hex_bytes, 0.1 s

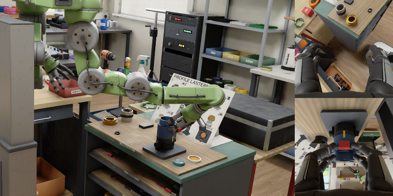R 175 591 1631, -48 72 50, -71 1 -70, 35, tips 18 -25 146, 18 26 147, -18 33 147, -18 -30 147. L -386 543 2026, 63 77 7, -16 22 -96, 126, tips 18 74 147, 18 -74 147, -18 -74 147, -18 74 147. Base. Camera 744, 2 28 96, 100 -8 0

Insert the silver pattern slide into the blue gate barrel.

800800800800800800CB98008387ED8007AA7E68007967E18008547E5800800800800800800000800800800800800800800800800800800800800800800
